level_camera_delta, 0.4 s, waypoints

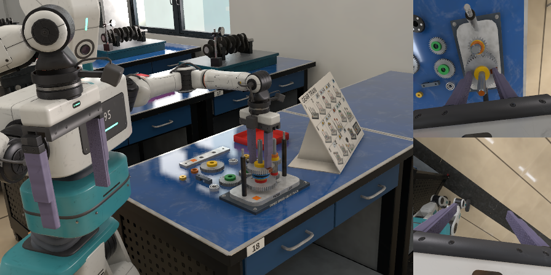R -220 333 675, 0 100 0, -34 0 -94, 128. L 133 611 1428, 0 100 0, 67 0 -74, 53. Base. Camera 731, -2 34 94, 100 6 0

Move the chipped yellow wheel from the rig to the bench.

L500501499500500500476 B500500500
